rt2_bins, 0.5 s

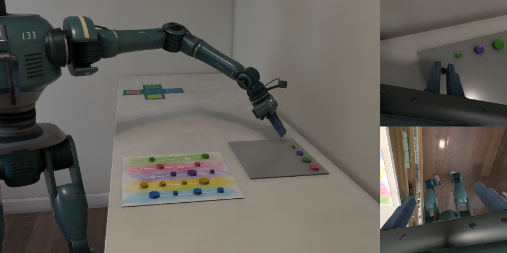R 347 -61 281, 0 0 -100, 0 -100 0, 110. L 315 792 49, 41 41 -82, 70 -71 0, 12. Base. Camera 1334 -53 510, -85 42 -33, 45 90 0

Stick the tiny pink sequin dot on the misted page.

0 128 128 128 128 128 128 0 121 44 132 128 128 60 236 128 128 128
